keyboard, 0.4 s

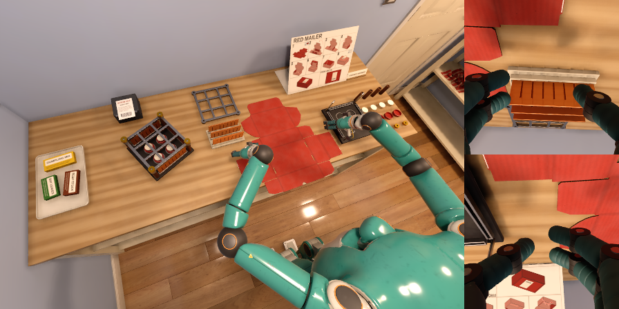R 563 859 567, -18 86 48, -94 -1 -34, 13, tips 0 -15 145, 12 15 146, -12 15 146. L 120 861 405, -18 86 47, -94 -1 -34, 59, tips 0 39 146, 12 -38 147, -12 -38 147. Base. Camera 974, 8 91 40, 100 -8 0

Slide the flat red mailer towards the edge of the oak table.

R> d6 f58 w22 L> a6 f57 w18
